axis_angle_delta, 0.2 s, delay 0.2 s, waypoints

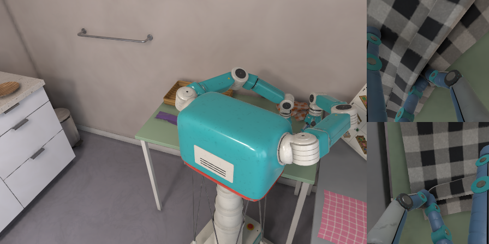R 519 -173 27, -25 -8 -96, 45 87 -19, 0, tips 0 -6 125, 83 0 119, 0 1 126, -76 0 122. L 468 -40 13, -1 0 -100, -15 99 0, 0, tips 0 5 123, 78 0 121, 0 -8 123, -76 0 122. Base. Camera -735 -468 1095, 55 55 -62, 65 -75 -9

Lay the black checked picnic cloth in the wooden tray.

right position: 0.0 0.0 0.0; rotation: 0.30 -0.95 0.10 0.8; gripper: 3.7; thumb: 0.0 -1.9 -0.2; index: 1.4 0.0 -1.1; middle: 0.0 2.7 -0.4; ring: -1.8 0.0 -1.1
left position: -0.1 0.0 -0.3; rotation: 0.39 0.91 -0.13 0.2; thumb: 0.0 -3.1 -2.9; index: 0.0 0.0 0.0; middle: 0.0 4.0 -4.5; ring: -0.1 0.0 0.0
base: -0.1 0.0 0.0
